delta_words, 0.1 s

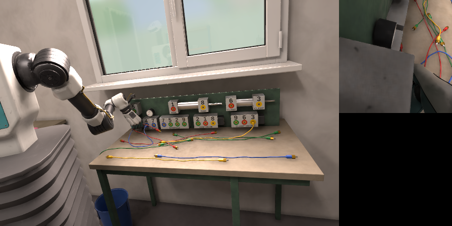R -284 438 1204, -21 86 46, 79 42 -44, 0, tips 11 38 105, 18 58 108, 6 45 63, -10 43 56, -22 42 51. Base. Camera 478, -4 29 96, 99 14 0

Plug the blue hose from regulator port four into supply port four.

R right 1 up 1 tipaway 3 ccw 4 tipright 1t511526480i507471477m500500499r500500500l500500500 B500500500
